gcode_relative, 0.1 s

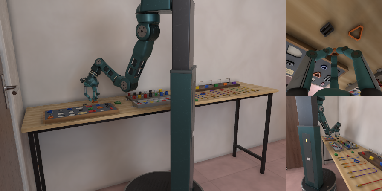R 501 -76 47, 1 0 -100, -69 -73 0, 15, tips 0 -15 153, 14 8 153, -15 8 152. Base. Camera -294 1246 426, 30 -92 -24, -95 -31 -3

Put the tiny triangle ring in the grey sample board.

G91 G1 X10.0 Y25.1 Z5.3 A-0.1 B0.4 C2.8 S0.0
